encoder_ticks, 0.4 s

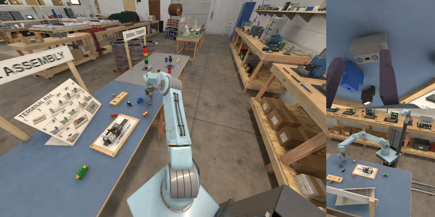R joints 36 58 29 61 -49 80 -107, 669 -264 939, 0 1 -100, -97 25 0, 48. Torso joints 528. Base. Camera 5 132 1522, 58 -46 -67, -62 -78 0
2463,2710,2384,2737,1488,2953,829,48,528,0,0,2048

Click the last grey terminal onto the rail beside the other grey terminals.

2451,2733,2379,2742,1491,2919,857,48,528,0,0,2048
